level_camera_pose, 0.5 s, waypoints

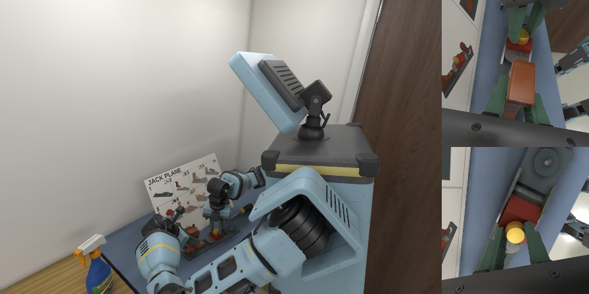R 19 707 844, 1 100 0, 98 -1 -19, 27. L -69 692 768, 59 64 50, 65 0 -76, 22. Base. Camera 760, 2 36 93, 100 -6 0
R505677461501600500598499481027 L483673442559564550565500424022 B500500500

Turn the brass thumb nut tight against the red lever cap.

R505677461500600500600500492030 L482673442559564550565500424016
